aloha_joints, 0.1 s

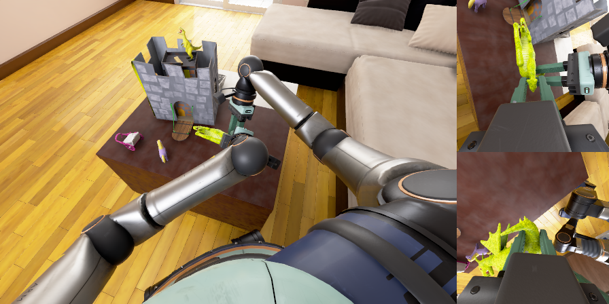R joints 42 30 -27 81 66 -112 120, 452 -220 610, -21 33 -92, -97 1 22, 24. L joints 48 -18 -77 89 1 -94 130, 415 -199 675, 70 -22 -68, 45 -60 66, 21. Torso joints 99. Camera 105 -32 1109, 52 -26 -82, -45 -89 0
[0.840, -0.307, -1.350, 1.547, 0.024, -1.636, 2.264, 0.26, 0.726, 0.530, -0.475, 1.421, 1.158, -1.955, 2.102, 0.30, 0.099]

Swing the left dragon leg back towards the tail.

[0.839, -0.304, -1.350, 1.548, 0.024, -1.634, 2.264, 0.38, 0.728, 0.530, -0.475, 1.419, 1.158, -1.956, 2.103, 0.00, 0.099]
